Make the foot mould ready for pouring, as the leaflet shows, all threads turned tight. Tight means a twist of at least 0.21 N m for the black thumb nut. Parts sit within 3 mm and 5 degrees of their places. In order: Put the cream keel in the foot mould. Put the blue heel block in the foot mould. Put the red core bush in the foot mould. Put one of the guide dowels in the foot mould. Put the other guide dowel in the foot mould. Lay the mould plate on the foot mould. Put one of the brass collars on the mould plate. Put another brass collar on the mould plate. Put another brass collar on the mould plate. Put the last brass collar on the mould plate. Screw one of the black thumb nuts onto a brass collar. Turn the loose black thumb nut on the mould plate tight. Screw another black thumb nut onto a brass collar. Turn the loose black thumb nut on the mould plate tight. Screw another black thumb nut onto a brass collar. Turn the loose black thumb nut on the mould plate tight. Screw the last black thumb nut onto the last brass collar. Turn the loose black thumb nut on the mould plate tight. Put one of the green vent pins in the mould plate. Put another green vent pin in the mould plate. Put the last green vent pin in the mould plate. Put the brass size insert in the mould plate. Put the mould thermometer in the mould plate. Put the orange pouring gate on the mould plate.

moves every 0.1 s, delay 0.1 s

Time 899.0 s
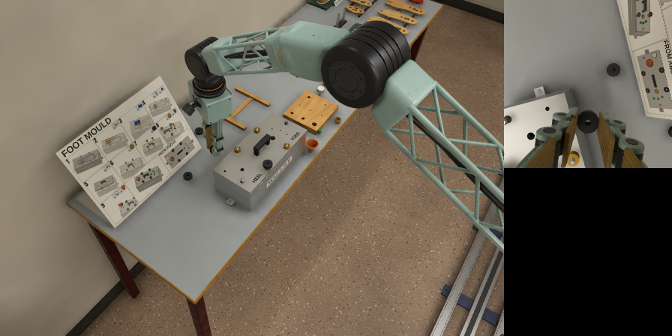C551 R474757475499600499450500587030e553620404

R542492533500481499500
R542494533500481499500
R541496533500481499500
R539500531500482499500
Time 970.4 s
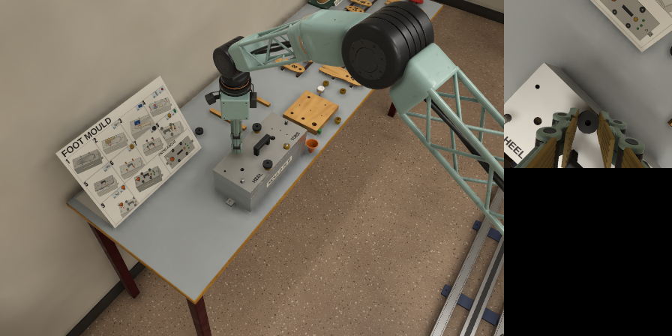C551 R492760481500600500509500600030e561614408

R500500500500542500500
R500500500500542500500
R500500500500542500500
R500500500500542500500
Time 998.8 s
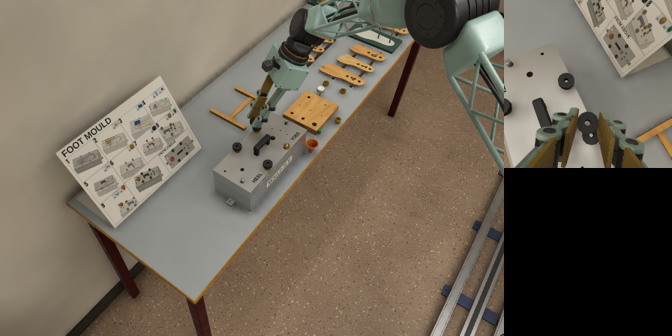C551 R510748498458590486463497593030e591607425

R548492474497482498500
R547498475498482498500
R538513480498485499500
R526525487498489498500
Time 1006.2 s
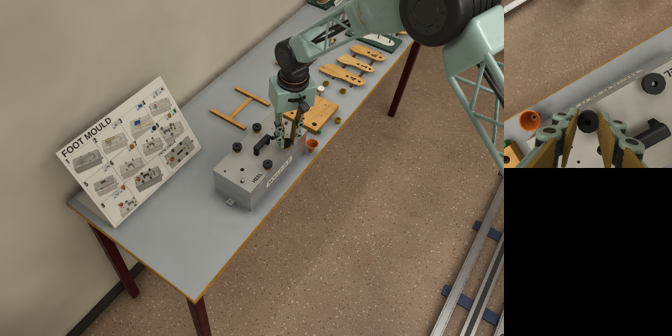C551 R532759485500600500402500481030e583596412

R500500500500543500500
R500500500500543500500
R500500500500543500500
R500500500500543500500
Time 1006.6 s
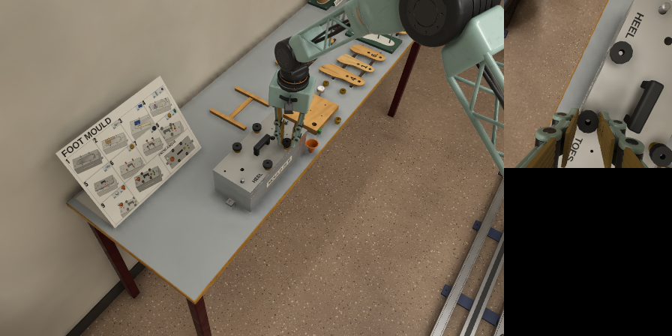C551 R532759485500600500408500540030e583596412

R500500500500543500500
R500500500500543500500
R500500500500543500500
R500500500500543500500
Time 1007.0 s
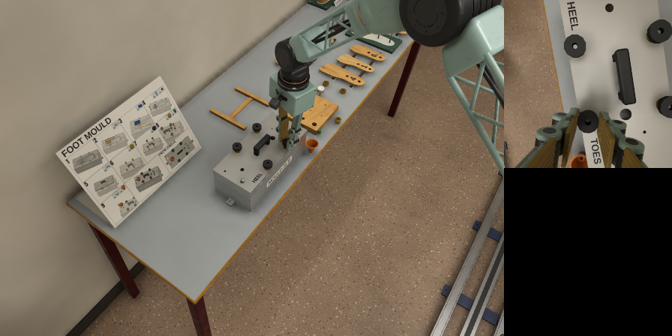C551 R532759485500600500449500586030e583596413

R500500500500543500500
R500500500500543500500
R500500500500543500500
R500500500500543500500
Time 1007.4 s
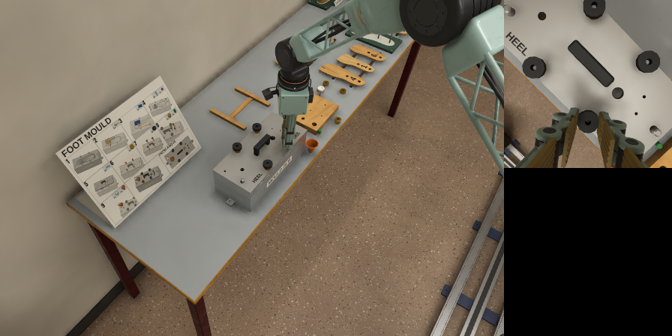C551 R532759485500600500508500600030e583596413

R500500500500543500500
R500500500500543500500
R500500500500543500500
R500500500500543500500
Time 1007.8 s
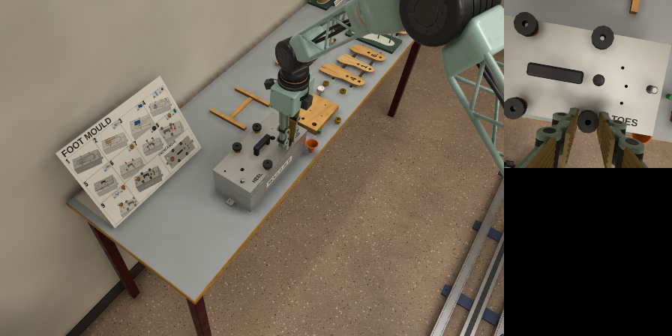C551 R532759485500600500564500577030e583596413

R500500500500543500500
R500500500500543500500
R500500500500543500500
R500500500500543500500
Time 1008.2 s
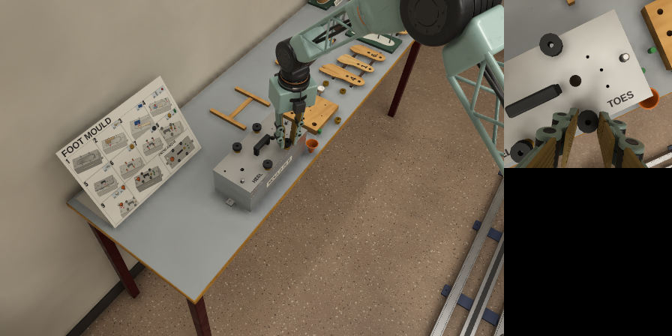C551 R532759485500600500597500526030e583596413

R500500500500543499500
R500500500500543499500
R500500500500543500500
R500500500500543500500
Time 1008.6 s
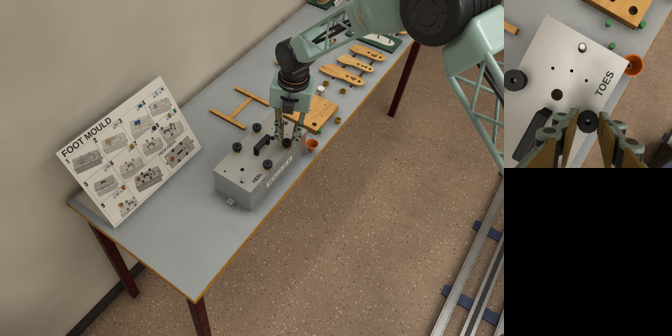C551 R532759485500600500596500473030e583596412

R500500500500543500500
R500500500500543500500
R500500500500543500500
R500500500500543500500
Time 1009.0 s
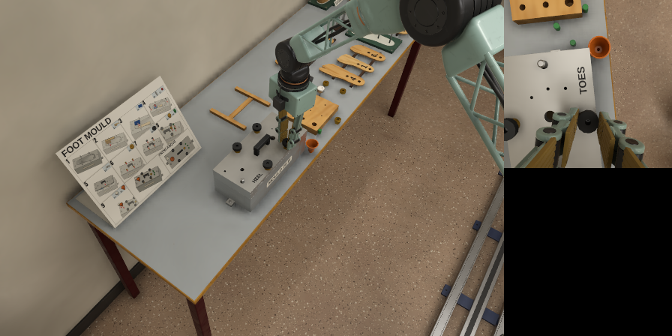C551 R532759485500600500556500417030e583596412

R500500500500543500500
R500500500500543500500
R500500500500543500500
R500500500500542500500
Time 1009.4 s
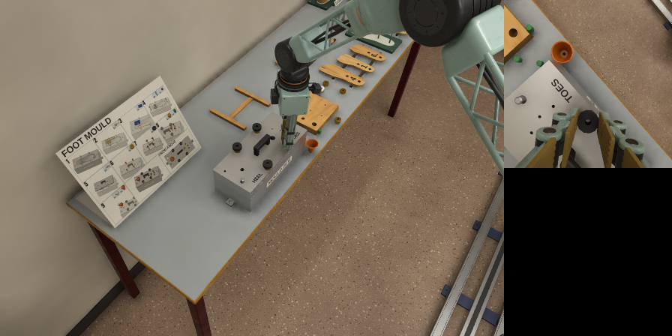C551 R532759485500600500498500400030e583596412

R500500500500540500500
R500500500500535500500
R500500500500526500500
R500500500500517500510
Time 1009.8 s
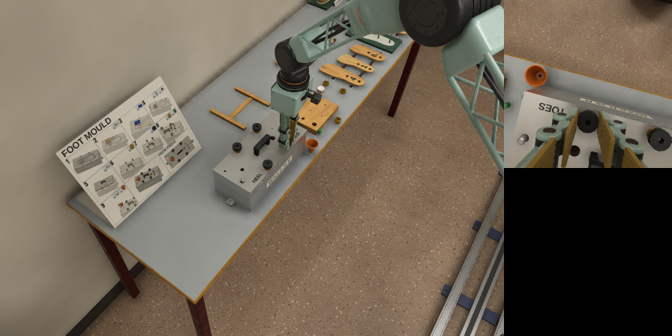C551 R532759485500600500445500416030e583596413

R500500500500508500509
hold
hold
hold
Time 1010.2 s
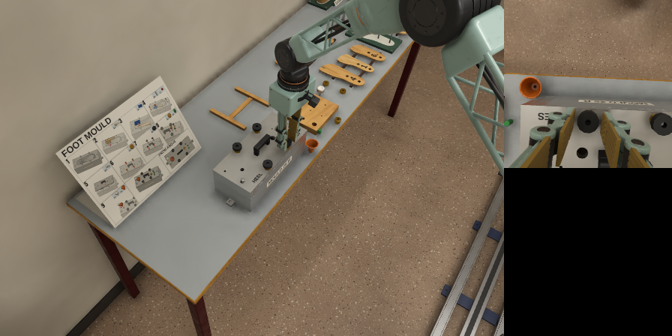C551 R532759485500600500433500426040e583596413

hold
hold
hold
hold
R500500500500483500500
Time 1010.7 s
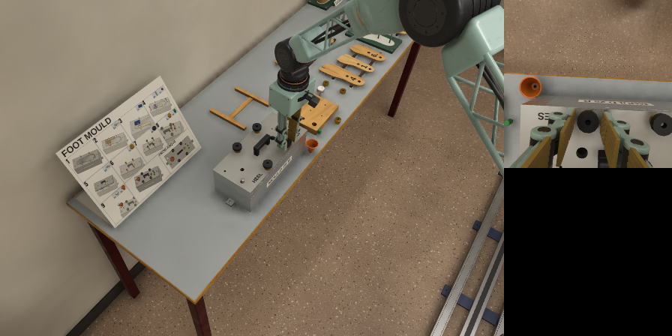C551 R532759485500600500433500426039e583596413

R500500500500466500500
R500500500500457500500
R500500500500457500500
R500500500500457500500
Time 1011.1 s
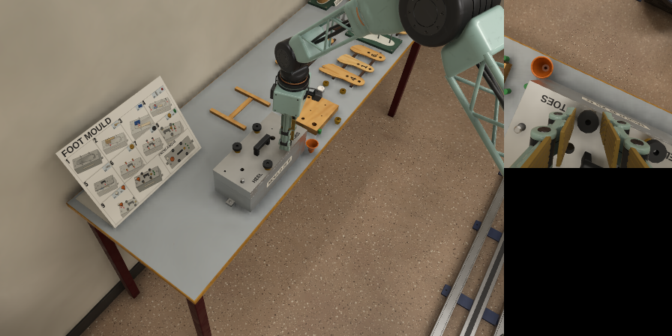C551 R532759485500600500473500404039e583596412

R500500500500457500500
R500500500500457500500
R500500500500457500500
R500500500500457500500
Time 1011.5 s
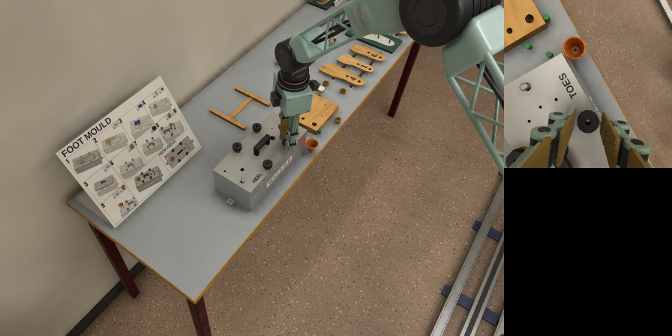C551 R532759485500600500534500406039e583596412

R500500500499457500500
R500500500499457500500
R500501500500457500500
R500500500500457500500
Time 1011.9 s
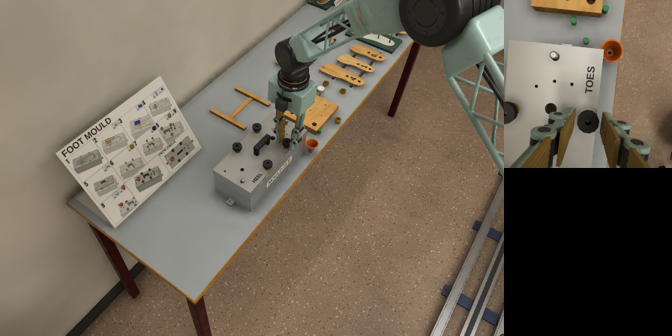C551 R532759485500600500582500443039e583596413

R500500500500457500500
R500500500500457500500
R500500500500457500500
R500500500500457500500
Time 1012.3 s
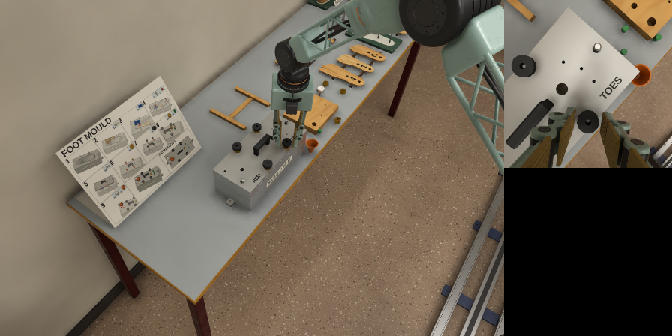C551 R532759485500600500600500501039e583596413

R500500500500457500500
R500500500500457500500
R500500500500457500500
R500500500500457500500
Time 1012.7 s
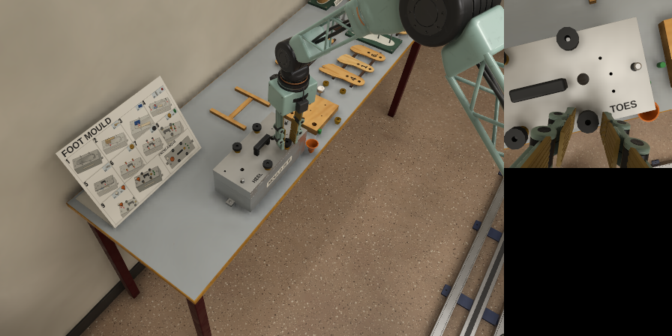C551 R532759485500600500581500559039e583596413

R500500500500458500500
R500500500500458500500
R500500500500457500500
R500500500500457500500
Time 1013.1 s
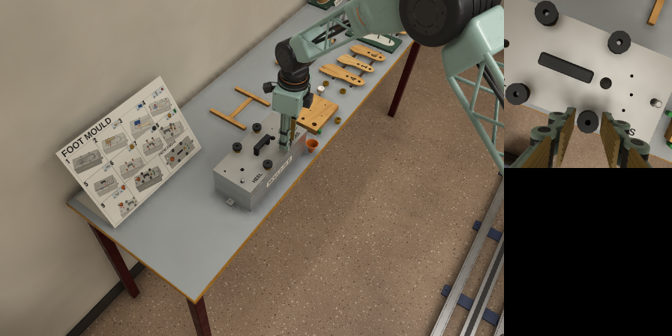C551 R532759485500600500540500592039e583596413

R500500500500457500500
R500500500500457500500
R500500500500457500500
R500500500500457500500
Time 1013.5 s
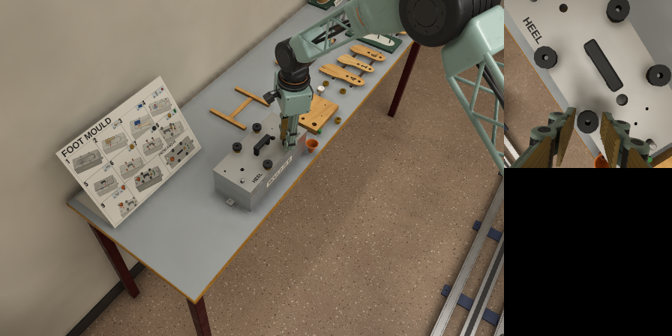C551 R532759485500600500472500596039e583596413

R500500500500457500500
R500500500500457500500
R500500500500457500500
R500500500500457500500
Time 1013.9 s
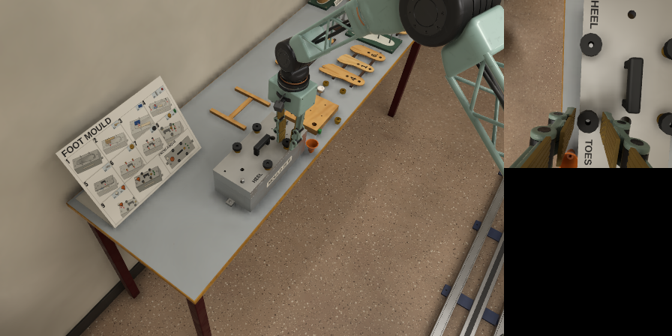C551 R532759485500600500422500562039e583596413

R500500500500457500500
R500500500500457500500
R500500500500458500500
R500500500500460500500
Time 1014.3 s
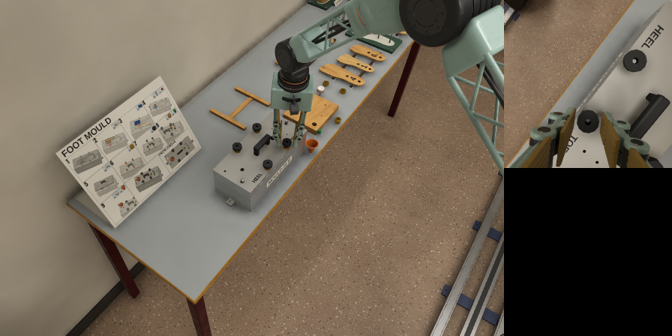C551 R532759485500600500400500505039e583596413

R500500500500466500500
R500500500500479500500
R500500500500492500500
hold
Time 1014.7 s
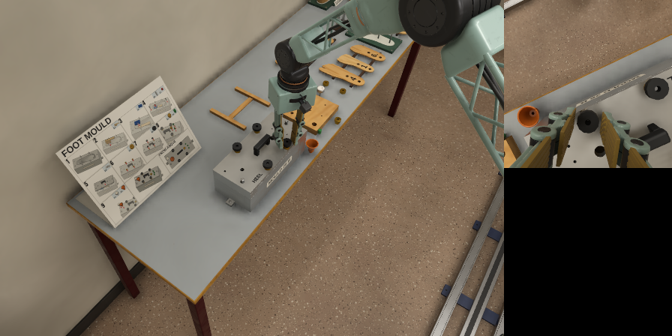C551 R532759485500600500406500466039e583596413

hold
R500501500500500500481
hold
hold
hold
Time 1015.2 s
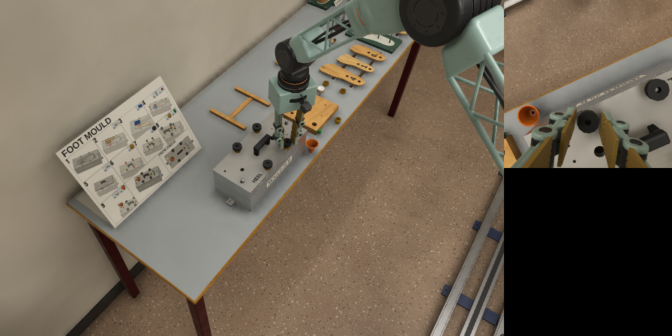C551 R532759485500600500406500465032e583596413

hold
hold
R500500500500503500500
R500500500500517500500
R500500500500532500500
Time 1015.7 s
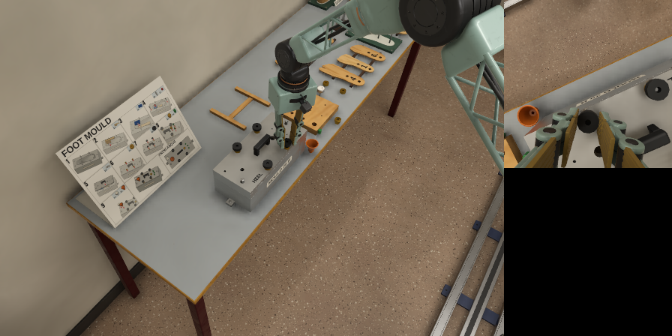C551 R532759485500600500406500466030e583596413

R500500500500540500500
R500500500500542500500
R500500500500543500500
R500500500500543500500
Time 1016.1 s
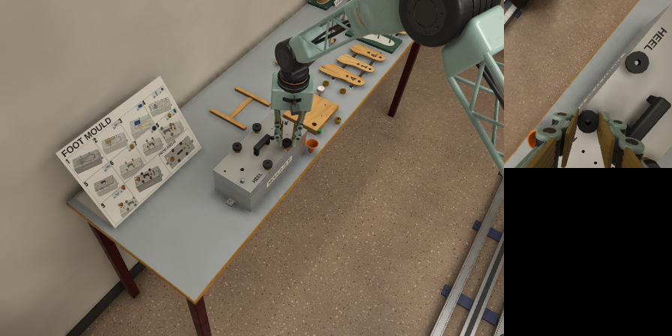C551 R532759485500600500401500517030e583596413

R500500500500542500500
R500500500500542500500
R500500500500543500500
R500500500500543500500
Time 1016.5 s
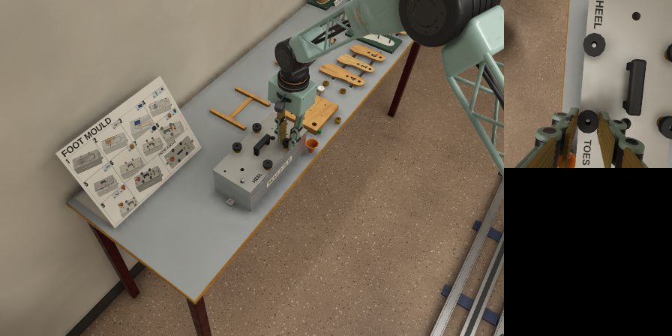C551 R532759485500600500429500570030e583596413

R500500500500543500500
R500500500500542500500
R500500500500542500500
R500500500500543500500
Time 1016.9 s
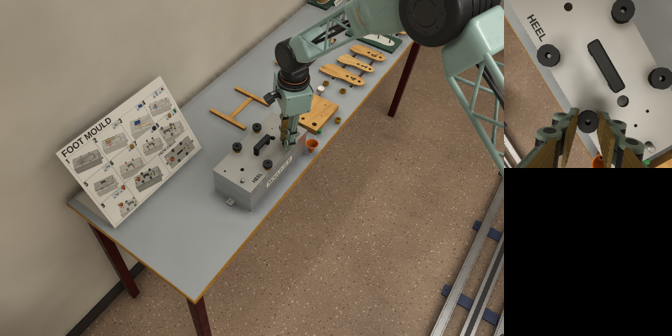C551 R532759485500600500483500598030e583596413

R500500500500543500500
R500500500500542500500
R500500500500542500500
R500500500500543500500
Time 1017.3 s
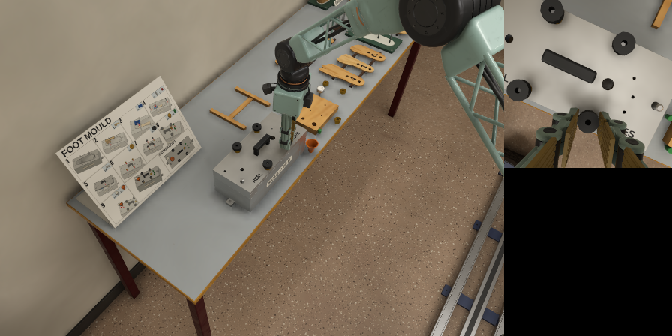C551 R532759485500600500542500591030e583596413

R500500500500543500500
R500500500500542500500
R500500500500542500500
R500500500500543500500
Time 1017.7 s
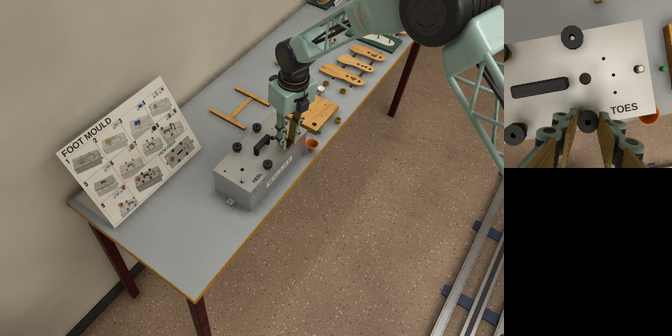C551 R532759485500600500586500550030e583596413

R500500500500543500500
R500500500500542500500
R500500500500542500500
R500500500500543500500
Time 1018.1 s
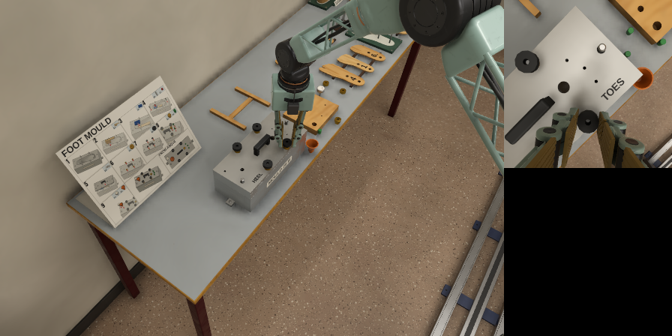C551 R532760485500600500600500492030e583596413

R500500500500543500500
R500500500500543500500
R500500500500542500500
R500500500500542500500
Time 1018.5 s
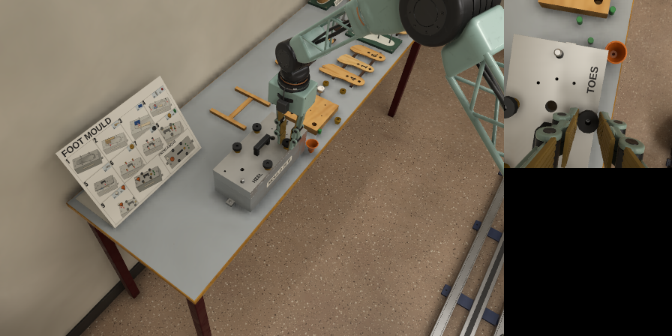C551 R532760485500600500577500436030e583596413

R500500500500542500500
R500500500500543500500
R500500500500543500500
R500500500500543500500
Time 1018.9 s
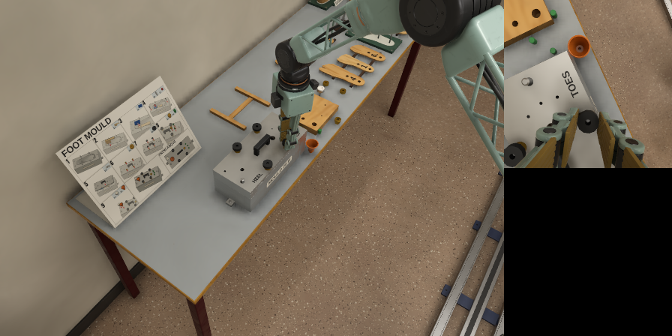C551 R532760485500600500527500404030e583596413

R500500500500542500500
R500500500500541500500
R500500500500539500500
R500500500500534500500
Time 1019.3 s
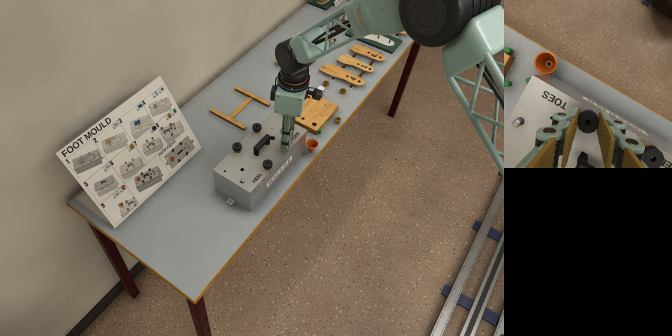C551 R532760485500600500467500405030e583596413

R500500500500526500500
R500500500500516500510
R500500500500507500509
hold
